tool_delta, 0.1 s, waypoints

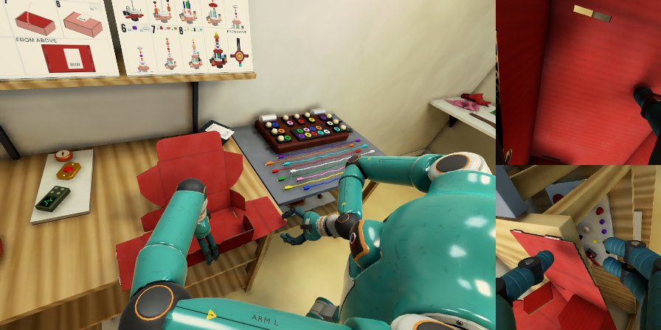R 242 690 471, -51 74 44, 12 57 -82, 50, tips 0 -33 145, 12 34 147, -12 33 147. L -43 678 371, 11 99 -1, -64 8 76, 111, tips 0 65 145, 12 -63 147, -12 -63 147. Base. Camera 701, 10 66 74, 99 -15 0

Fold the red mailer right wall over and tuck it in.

R505504506500500500501t500500501i500500500m500500500 L501495511504500500485t500488503i500501500m500501500 B500500500
